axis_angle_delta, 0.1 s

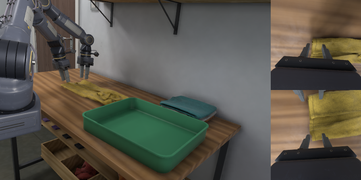R 429 234 46, 23 -4 -97, 9 -99 6, 42. L 554 247 47, -12 -9 -99, 9 -99 7, 42. Base. Camera -84 -913 392, 65 70 -30, 75 -66 8

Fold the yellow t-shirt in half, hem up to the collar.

right position: -0.1 0.2 -1.1
left position: 0.0 -0.1 -1.1; rotation: 0.06 -1.00 -0.05 0.2; gripper: 4.3
base: 0.0 0.0 0.0
